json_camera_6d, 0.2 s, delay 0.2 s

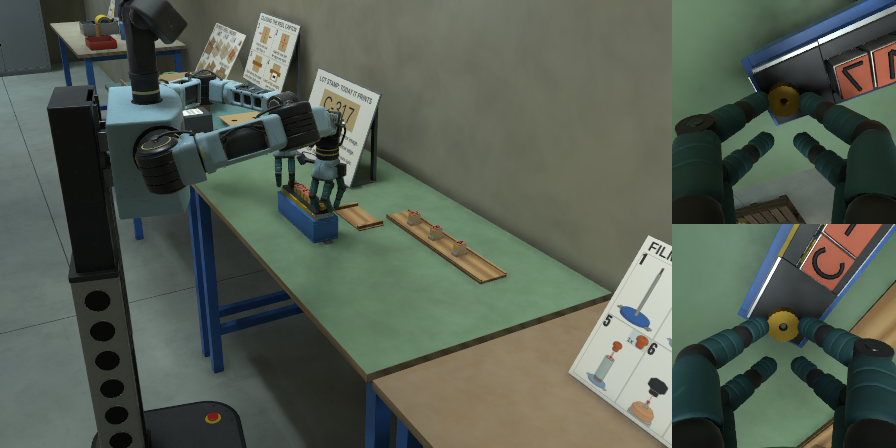R -22 -51 1816, -1 91 42, 51 -36 78, 21, tips 19 -19 131, 19 18 131, -19 14 129, -19 -14 129. L -145 -125 1976, 0 90 43, 7 42 -90, 20, tips 19 18 131, 19 -18 131, -19 -16 130, -19 16 130. Base. Camera 826, 0 -91 -42
{"right": {"position": [-0.022, -0.051, 1.816], "rotation": [-0.861, -0.220, 0.458, 0.508, -0.363, 0.781], "gripper": 0.021, "thumb": [0.019, -0.019, 0.131], "index": [0.019, 0.018, 0.131], "middle": [-0.019, 0.014, 0.129], "ring": [-0.019, -0.014, 0.129]}, "left": {"position": [-0.145, -0.125, 1.976], "rotation": [0.998, -0.025, 0.061, 0.066, 0.425, -0.903], "gripper": 0.020, "thumb": [0.019, 0.018, 0.131], "index": [0.019, -0.018, 0.131], "middle": [-0.019, -0.016, 0.130], "ring": [-0.019, 0.016, 0.130]}, "base": [0.000, 0.000, 0.000]}

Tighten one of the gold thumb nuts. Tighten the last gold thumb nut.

{"right": {"position": [-0.032, -0.048, 1.808], "rotation": [-0.391, -0.394, 0.832, 0.920, -0.161, 0.356], "gripper": 0.005, "thumb": [0.019, -0.010, 0.128], "index": [0.019, 0.005, 0.127], "middle": [-0.019, 0.006, 0.126], "ring": [-0.019, -0.006, 0.126]}, "left": {"position": [-0.140, -0.131, 1.989], "rotation": [0.738, 0.290, -0.609, -0.675, 0.310, -0.670], "gripper": 0.005, "thumb": [0.019, 0.009, 0.128], "index": [0.019, -0.003, 0.125], "middle": [-0.019, -0.006, 0.126], "ring": [-0.019, 0.006, 0.126]}, "base": [0.000, 0.000, 0.000]}
